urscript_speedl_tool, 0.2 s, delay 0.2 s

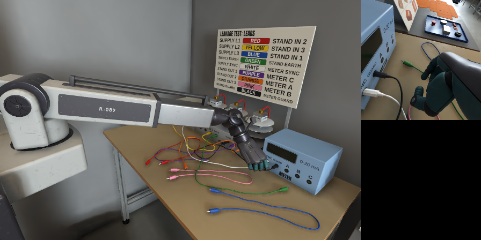R 320 481 678, 31 92 25, 38 12 -92, 3, tips 18 32 104, 18 64 105, 6 36 86, -8 32 78, -18 32 70. Base. Camera 557, 0 38 92, 100 -1 0

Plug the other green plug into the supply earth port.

speedl(in_tool([0.016, 0.117, -0.004, -0.10, 0.00, 0.00]), a=5)
rq_move(247)
set_thumb([0.000, 0.000, 0.000])
set_index([0.000, 0.000, 0.000])
set_middle([0.000, 0.000, 0.000])
set_ring([0.000, 0.000, 0.000])
set_little([0.000, 0.000, 0.000])
set_base([0.000, 0.000, 0.00])
